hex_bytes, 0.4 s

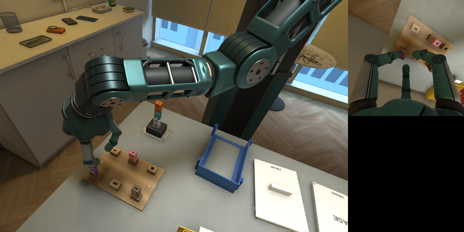R -141 407 281, 1 100 1, 91 -1 -42, 34, tips 0 -25 152, 22 13 152, -22 13 152. Base. Camera 505, 9 68 73, 99 -13 0

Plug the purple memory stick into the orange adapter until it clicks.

7377C28A98127F67F3C47800800800800800800800800800800800800
